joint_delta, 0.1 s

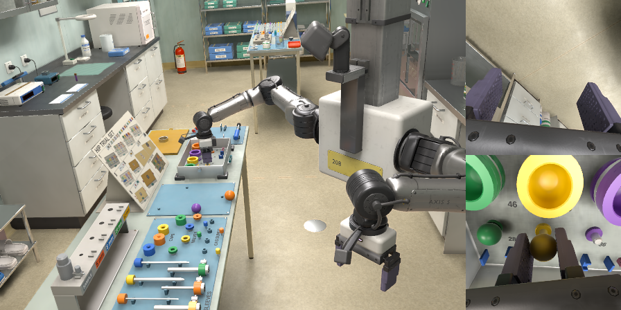R joints 83 119 -101 97 91 -73 7, 160 -724 41, 0 0 -100, -49 -87 0, 30. L joints 116 57 -104 95 105 -97 37, 525 358 264, 0 0 -100, 0 -100 0, 94. Torso joints 292. Base. Camera 1147 779 864, -55 -73 -42, -77 63 -8

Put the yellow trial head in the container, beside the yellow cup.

R500496484497498516501490 B500500500
